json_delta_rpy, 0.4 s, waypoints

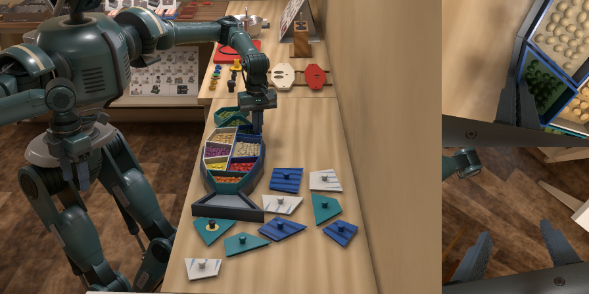R 314 -320 181, 0 0 -100, 98 -18 0, 61. L 397 321 65, 0 0 -100, -71 -70 0, 2. Base. Camera 1282 -1077 847, -53 72 -45, 82 57 -4

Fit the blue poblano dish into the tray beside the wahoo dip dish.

{"right": {"position": {"x": 0.2, "y": -0.4, "z": -0.2}, "rotation": {"roll": -0.1, "pitch": 0.1, "yaw": -0.5}}, "left": {"position": {"x": 0.0, "y": 0.0, "z": -8.0}, "rotation": {"roll": 0.3, "pitch": 0.0, "yaw": -0.2}, "grip": 0.00}, "base": {"forward": 0.1, "left": 0.0, "turn_left": 0.0}}
